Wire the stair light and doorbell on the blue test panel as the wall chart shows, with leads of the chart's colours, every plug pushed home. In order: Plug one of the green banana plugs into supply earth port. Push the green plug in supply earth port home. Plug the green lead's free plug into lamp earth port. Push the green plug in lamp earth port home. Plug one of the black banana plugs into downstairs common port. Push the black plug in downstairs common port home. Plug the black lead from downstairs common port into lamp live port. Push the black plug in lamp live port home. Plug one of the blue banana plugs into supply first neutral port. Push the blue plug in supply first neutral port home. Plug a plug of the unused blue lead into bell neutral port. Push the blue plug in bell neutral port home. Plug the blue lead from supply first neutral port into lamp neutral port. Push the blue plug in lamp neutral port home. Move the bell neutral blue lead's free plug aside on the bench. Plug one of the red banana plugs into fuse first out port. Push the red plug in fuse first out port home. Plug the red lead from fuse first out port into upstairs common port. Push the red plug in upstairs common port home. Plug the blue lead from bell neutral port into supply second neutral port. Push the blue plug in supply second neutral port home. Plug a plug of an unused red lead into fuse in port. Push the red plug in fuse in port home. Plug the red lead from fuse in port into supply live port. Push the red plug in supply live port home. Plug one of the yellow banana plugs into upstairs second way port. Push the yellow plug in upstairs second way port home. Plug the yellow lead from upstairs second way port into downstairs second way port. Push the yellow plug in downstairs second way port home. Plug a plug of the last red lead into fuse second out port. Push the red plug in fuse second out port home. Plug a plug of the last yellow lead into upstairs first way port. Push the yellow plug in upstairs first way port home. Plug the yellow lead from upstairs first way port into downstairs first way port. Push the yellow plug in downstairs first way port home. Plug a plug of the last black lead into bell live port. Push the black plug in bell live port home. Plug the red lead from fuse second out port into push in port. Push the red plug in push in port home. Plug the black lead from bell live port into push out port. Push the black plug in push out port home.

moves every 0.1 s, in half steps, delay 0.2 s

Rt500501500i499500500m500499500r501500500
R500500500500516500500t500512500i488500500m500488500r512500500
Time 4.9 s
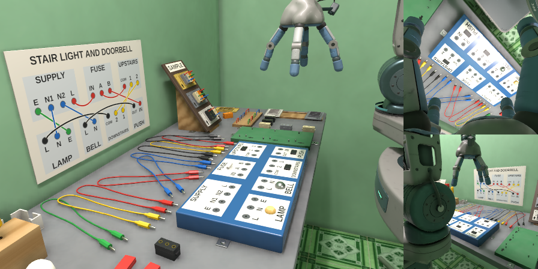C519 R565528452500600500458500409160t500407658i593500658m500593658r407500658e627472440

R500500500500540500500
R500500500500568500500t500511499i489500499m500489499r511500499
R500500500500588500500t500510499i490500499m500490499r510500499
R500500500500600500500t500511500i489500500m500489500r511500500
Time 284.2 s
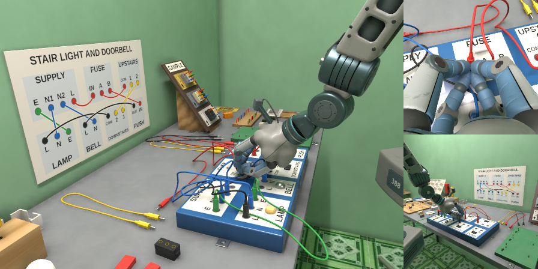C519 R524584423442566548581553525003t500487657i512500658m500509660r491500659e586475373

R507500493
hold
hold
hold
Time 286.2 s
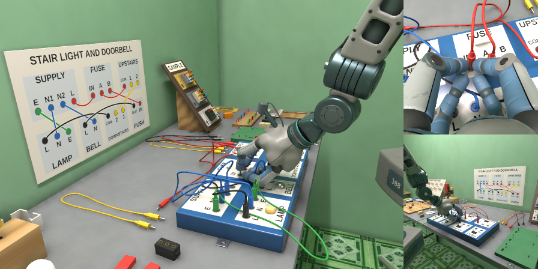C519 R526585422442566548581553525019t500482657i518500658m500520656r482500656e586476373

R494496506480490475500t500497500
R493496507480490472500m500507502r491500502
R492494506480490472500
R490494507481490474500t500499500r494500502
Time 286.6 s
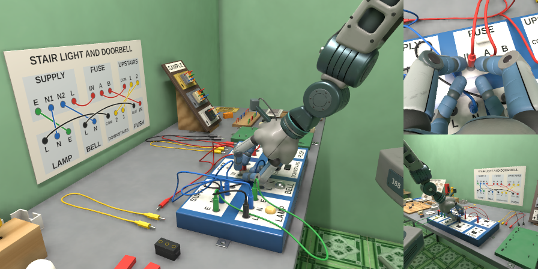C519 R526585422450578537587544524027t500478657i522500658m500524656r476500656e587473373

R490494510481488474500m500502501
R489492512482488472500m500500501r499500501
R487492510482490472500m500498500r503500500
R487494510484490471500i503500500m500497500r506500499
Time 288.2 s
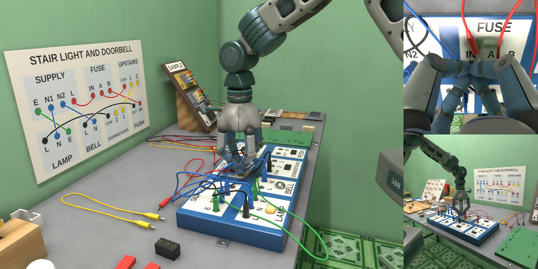C519 R522583425500600500594500535011t500485657i513500656m500514657r485500656e567478386

Rt500505500i495500500m500495500r505500500
Rt500505500i495500500m500495500r505500500
Rt500506500i494500500m500494500r505500500
Rt500507499i493500499m500493499r506500499
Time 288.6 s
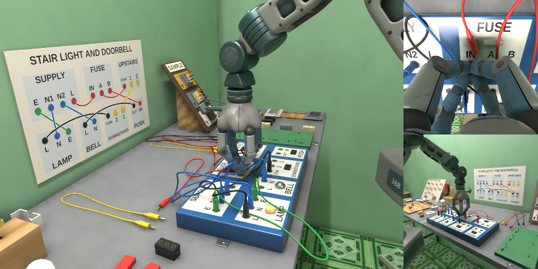C519 R522583425500600500594500535005t500488658i511500658m500512658r488500658e567478386

Rt500508499i492500499m500492499r507500499
Rt500509498i490500498m500490498r508500499
Rr509500498
Rt500513494i484500492m500484492r514500493
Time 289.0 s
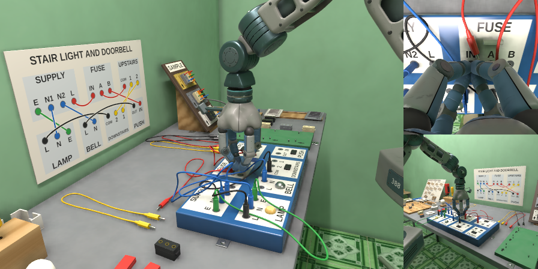C519 R522583425500600500594500535002t500490661i511500661m500511661r488500660e567478386

Rt500527483i464500475m500464475r534500476
Rt500538471i449500454m500449455r549500456
Rt500543465i444500442m500445443r554500445
Rt500542465
hold
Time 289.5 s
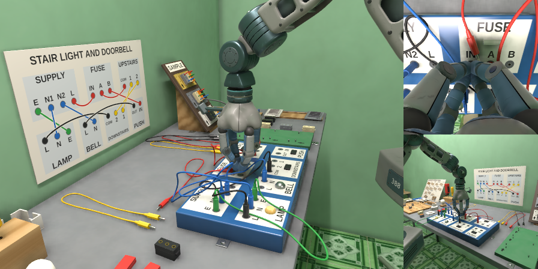C519 R522583425500600500594500535000t500492660i509500661m500508660r491500660e567478386

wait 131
R500496500t500540467i446500444m500447444
R499490501500496500500t500535472i451500453m500452454r547500456
R494486506500484497500t500514488i475500479m500476480r524500481
R490486510498472496500t500492498i503500494m500504495r497500495
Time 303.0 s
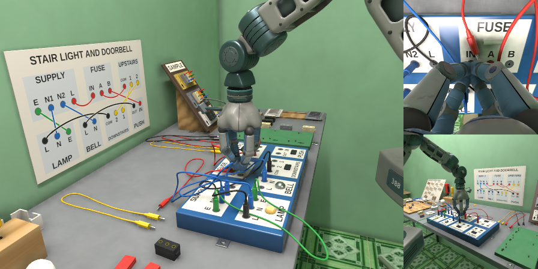C519 R522582425500600500593500536000t500492660i509500661m500508660r491500660e568477386

R486488512498464496500t500489498i510500497m500511497r490500498
R488490513498462496500m500510499
R486490514498464496500e487510507
R486492514498466496500e487510507
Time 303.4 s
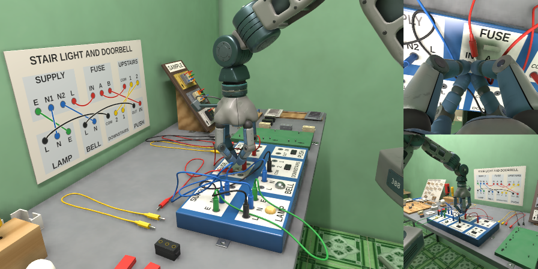C519 R520579427503600499582498557014t500483657i516500657m500516657r484500657e565478387

R492494509500478497500e493506502
Ri501500500
R500500500m500502501
hold
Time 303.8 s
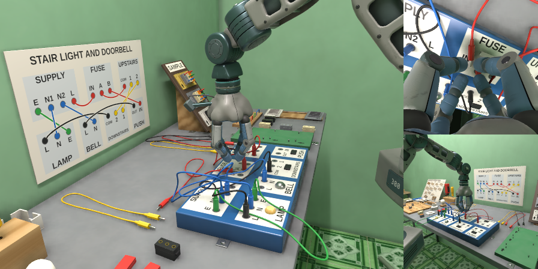C519 R518578429505600500572497569019t500481657i519500657m500519657r481500657e563479388

hold
hold
hold
R492512500500500489500
R483524500499500477500
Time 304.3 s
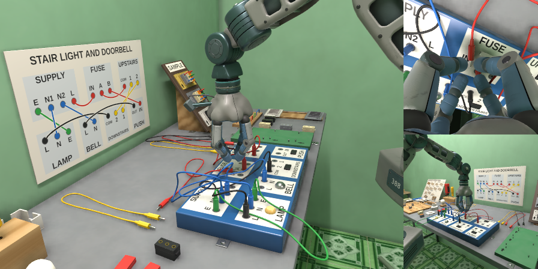C519 R518578429505600500572496569020t500481657i519500657m500520658r481500658e563479388

R480532500499500475500m500501500
R487530499501502476500
R496522499501502484500
R499516499500500494500
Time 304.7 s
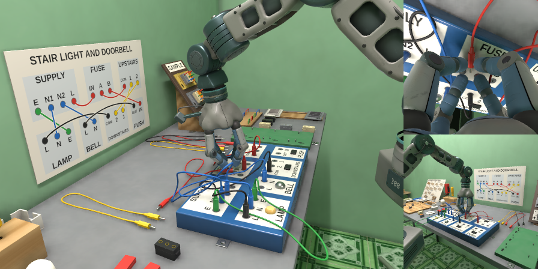C519 R515584429523597500571483569020t500481657i519500657m500520658r481500658e552486391

hold
hold
R500502500
Rt500505500i495500500m500495500r505500500
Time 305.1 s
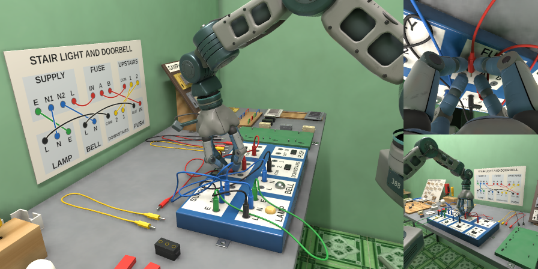C519 R515585429524597500571483569021t500481657i519500657m500520658r481500658e550488392

hold
Rt500505500m500495500r505500500
Rt500505500i495500500m500495500r505500500
Rt500505500i495500500m500495500r505500500
